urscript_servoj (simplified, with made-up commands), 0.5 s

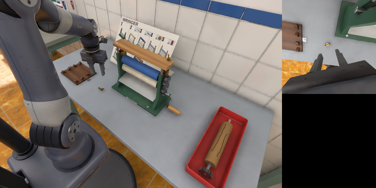R joints -32 18 101 0 61 6, 368 190 133, 0 -1 -100, 44 -90 1, 44. Torso joints 393. Camera 42 -352 607, 54 43 -73, 63 -77 2
servoj([-0.5559, 0.3056, 1.7647, -0.0076, 1.0695, 0.1031])
rq_move(154)
set_torso([0.393])

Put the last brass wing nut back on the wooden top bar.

servoj([-0.5765, 0.4435, 1.8512, 0.0003, 0.8372, 0.1039])
